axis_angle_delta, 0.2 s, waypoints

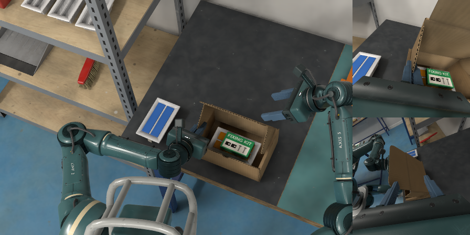R 556 -78 279, -10 77 -63, 99 1 -15, 66. L 506 116 118, 89 -1 -46, -2 -100 -2, 2. Base. Camera -195 -314 1599, 41 30 -86, 44 -89 -10

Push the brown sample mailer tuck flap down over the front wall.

right position: -1.4 2.2 -0.9; rotation: 0.45 -0.87 -0.21 0.1
left position: 0.1 0.0 -0.1; rotation: 0.63 0.69 0.36 0.4; gripper: 0.0
base: 0.0 0.0 0.0
